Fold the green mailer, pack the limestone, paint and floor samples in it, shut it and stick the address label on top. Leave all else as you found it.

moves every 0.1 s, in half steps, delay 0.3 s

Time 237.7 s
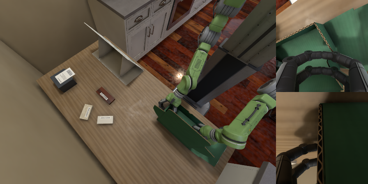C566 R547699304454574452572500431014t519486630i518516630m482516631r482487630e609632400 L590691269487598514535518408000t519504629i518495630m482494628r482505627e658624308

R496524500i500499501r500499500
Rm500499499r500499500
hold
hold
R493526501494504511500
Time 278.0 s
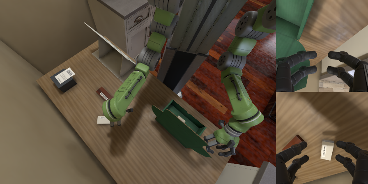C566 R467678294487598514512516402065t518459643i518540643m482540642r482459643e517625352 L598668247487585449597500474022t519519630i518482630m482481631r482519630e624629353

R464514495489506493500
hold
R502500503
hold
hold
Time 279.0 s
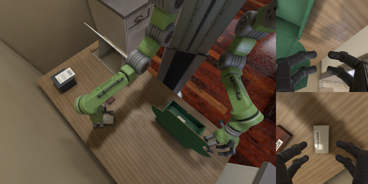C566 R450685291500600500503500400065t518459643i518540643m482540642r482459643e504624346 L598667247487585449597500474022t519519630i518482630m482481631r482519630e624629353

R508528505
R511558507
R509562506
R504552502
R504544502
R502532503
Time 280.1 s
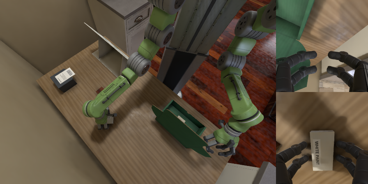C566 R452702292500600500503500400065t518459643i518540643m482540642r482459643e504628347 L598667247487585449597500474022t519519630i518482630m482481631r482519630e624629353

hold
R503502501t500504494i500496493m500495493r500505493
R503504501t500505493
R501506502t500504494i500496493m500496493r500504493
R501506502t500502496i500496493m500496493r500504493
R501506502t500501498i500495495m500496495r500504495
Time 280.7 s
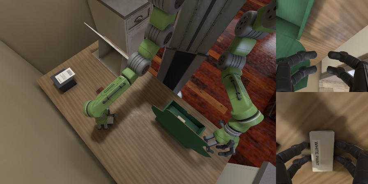C566 R452703291500600500503500400060t518462640i518537639m482537639r482463639e505628347 L598667247487585449597500474022t519519630i518482630m482481631r482519630e624629353

R501504502t500501498i500495497m500496497r500505497
R501502502t500502497i500495499m500495499r500500499
R501502502t500503496i500501500m500501500
Rt500504497m500501500
Rt500501502i500496499m500497499r500504500
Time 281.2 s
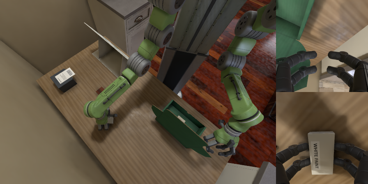C566 R452704291500600500503500400050t518465634i518531631m482531631r482468631e504628347 L598667247487585449597500474022t519519630i518482630m482481631r482519630e624629353

R501492502t500504501i500488496m500488496r500510497
R501482502t500508499i500482493m500482493r500516494
R501462502t500511497i500482493m500483493r500518493
R501444502500502500500i500484494m500485495
R503430501i500485494
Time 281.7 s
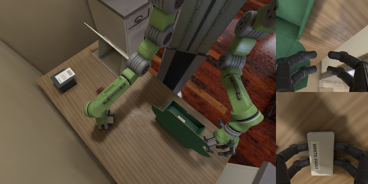C566 R452704292500600500503500400046t518468633i518529630m482529630r482468631e505628347 L598668247487585449597500474022t519519630i518482630m482481631r482519630e624629353

R503424501
R501450502
R500482500
hold
hold
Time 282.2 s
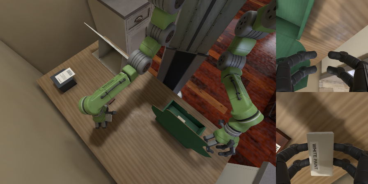C566 R452689292500600500502500400044t518468633i518528630m482528629r482468631e506625348 L598667247487585449597500474022t519519630i518482630m482481631r482519630e624629353

R529496508507496503500
R559496515514490508500
R583496519521486511500
R595494520524486511500
R602494523526486512500
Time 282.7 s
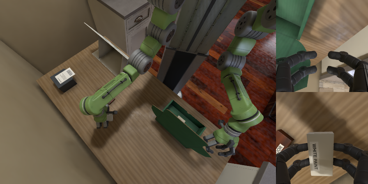C566 R456687292498600503505504400044t518468633i518528630m482528629r482468631e507625348 L598668247487585449597499474022t519519630i518482630m482481631r482519630e624629353

R601494529524484511500
R592492541513482506500
R584490556503480498500e539504573 L499498503
R577488570491480494500e538504599
R571486578485480491500t500511496i500485495e541498618
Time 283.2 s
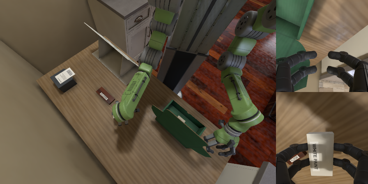C566 R481685299485596522517525405044t518468633i518528630m482528629r482468631e520626355 L598668247487585449597500474022t519519630i518482630m482481631r482519630e624629353

R568484582481478488500e540490628
R567484583478478488500
R567484583479478489500 L501498502
R567484581481478488500
R566486572481478488500
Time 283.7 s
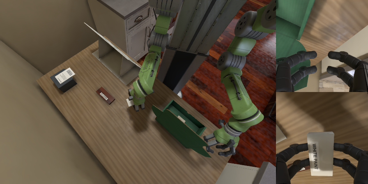C566 R502682319487599507537512408044t518468632i518528630m482529630r482468631e531625384 L598667247487585449597500474022t519519630i518482630m482481631r482519630e624629353

R566488556484480489500
R566492522490484492500
R566496485497486495500 L498500501
R567502449502488496500
R568504424505492497500
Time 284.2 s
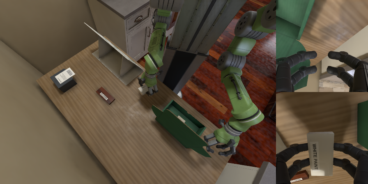C566 R520678336496599488555492417044t518468632i518528630m482529630r482468631e538617417 L598667248487585449597500474022t519519630i518482630m482481631r482519630e624629353

R568504417506492499500
R571502418506492499500
R572502419506492499500t500511496m500486496r500518493
R570502420506490499500 L502498503
R569500421506490499500
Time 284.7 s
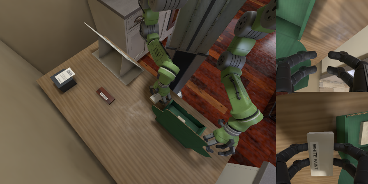C566 R538678320499600491563494422044t518468632i518528630m482529630r482468631e519623403 L598667247487585449597499474022t519519630i518482630m482481631r482519630e624629353

R567500422506492499500
R567502422503492498500
R564502425503492498500
R557500436503494498500
R545500451503494498500
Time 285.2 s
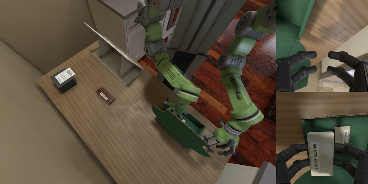C566 R555679300499600497568498427044t518469632i518529630m482529630r482469631e526627373 L598667248487585449597500474022t519519630i518482630m482481631r482519630e625629353

R523500473
hold
hold
hold
hold
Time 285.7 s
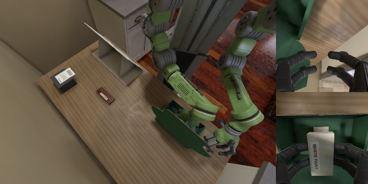C566 R569680285500600501572501431044t518469632i518529630m482529630r482469630e536626353 L598667247487585449597500474022t519519630i518482630m482481631r482519630e625629353

hold
hold
hold
hold
hold
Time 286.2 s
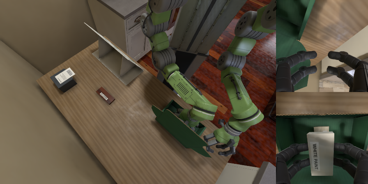C566 R568680285500600500572500431044t518469632i518529630m482529630r482469630e535626354 L598667248487585449597500474022t519519630i518482630m482481631r482519630e625629353

R498526504
R498554504 L499500503
R498566504498500501500
R499562503
R499550503
R499534503
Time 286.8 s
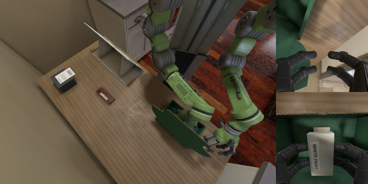C566 R568686285500600501572500431044t518469632i518529630m482529630r482469630e535628354 L598667248487585449597500474022t519519630i518482630m482481631r482519630e625629353

R500526504
R499520503
L499498503
R498502501
R499500503
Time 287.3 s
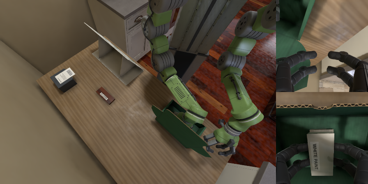C566 R568699285500600500572500431044t518469632i518529630m482529630r482469630e535631355 L598667248487585449597500474022t519519630i518482630m482481631r482519630e625629353

hold
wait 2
R499496503t500506498i500492498m500492498r500509497
R499494503t500499500i500499500m500499500r500501500
R501492502i500501500m500501500r500499500
R501490502t500498503m500501500r500499501
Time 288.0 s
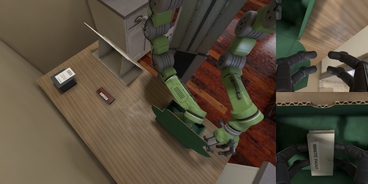C566 R568700285500600500572500431044t518469632i518529630m482529630r482469630e535631355 L598667248487585449597500474022t519519630i518482630m482481631r482519630e625629353

R500484500i500501499m500502500r500499502
R498476501t500498505i500502501m500502502r500498504
R499458503500502500500t500494507i500509509m500508508r500494508
R499440503t500496505i500507509m500506508r500495507
R501428502t500498501r500498504
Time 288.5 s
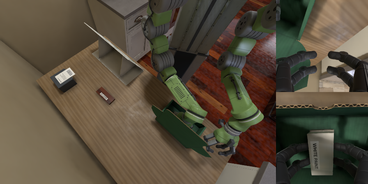C566 R568698285500600500572500431049t518466634i518531631m482531631r482466632e535631355 L598667248487585449597500474022t519519630i518482630m482481631r482519630e625629353

R499428503t500501499
R499452503t500500499r500501500
Rt500501499
Rt500499500
hold
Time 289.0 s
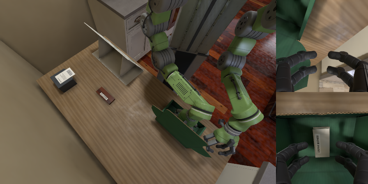C566 R568682285500600499572499430061t518462640i518539640m482538639r482461640e535626355 L598667248487585449597500474022t519519630i518482630m482481631r482519630e625629353

R498496504t500499500 L503498501t500502500i500497500m500497500r500503500
R482482516496500498500 L514490491505504492500t500508501i500491500m500492500r500508501
R464464530492500498500 L529484482510506486500t500513502i500486502m500487501r500513502
R447448540489502497500 L541478472514508482500t500514507i500483509m500483509r500517509
R437440549489502497500 L551474465517512478500t500515513i500486514m500486514r500514514
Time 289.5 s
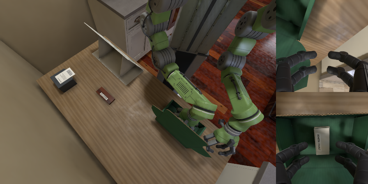C566 R568680285500600500572500430061t518461639i518538640m482538639r482461640e535625355 L598667248487585449597500474023t519520630i518481630m482481631r482519630e625629353

R433436551488502496500e470494576 L555472460517512475500t500512512m500491511r500509511
R431436553488502496500 L553472460517512475500i500494506m500494506r500506506
R431436553489502497500 L538474459518514477500i500497503r500503503
R433436551489502497500 L517478459518516479500
R431438548490502499500 L484482456517520485500m500499501
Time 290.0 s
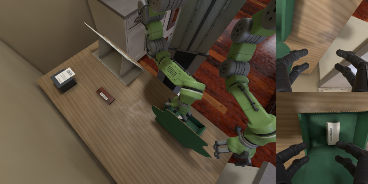C566 R556668295503600491571492430061t518461639i518538640m482538639r482461640e526624372 L609663241496592460593489465063t519539642i518461642m482461642r482539642e622626337

R428444540493502500500e516494544 L454486453515524490500e490480457
R422460516496502500500e527500509 L435488453516526495500e473464423
R418476490500500504500e527498476 L426490450518528496500
R415490466505500508500 L422490447517528497500
R413502451508500509500 L424496454515528498500
